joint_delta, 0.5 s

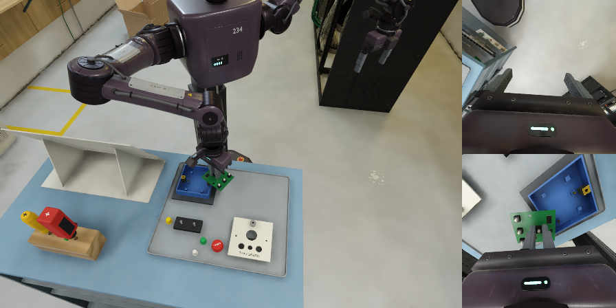R joints 109 46 -118 118 -72 5 44, 415 -189 87, 0 0 -100, -91 -42 0, 13. L joints 7 134 -8 109 -75 41 109, 365 465 292, 0 0 -100, 0 100 0, 110. Torso joints 775. Base. Camera 900 -367 822, -57 28 -78, 45 89 -1

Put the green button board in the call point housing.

R480618515568464456916487 L499500500500500499500500 B500500500
